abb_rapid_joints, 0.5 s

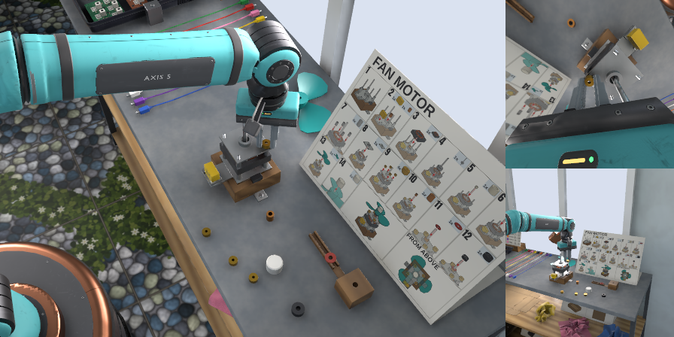R joints -9 7 97 0 76 -62, 714 101 128, 0 0 -100, -94 33 0, 16. Camera 542 -517 926, 13 57 -81, 97 -23 0
MoveAbsJ [-8.7,6.7,97.4,0.1,75.7,-62.0], vmax, fine, tool0;
g_MoveTo 15.8;

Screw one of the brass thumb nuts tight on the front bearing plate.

MoveAbsJ [-8.7,6.5,97.6,-0.1,75.9,10.9], vmax, fine, tool0;
g_MoveTo 0.0;
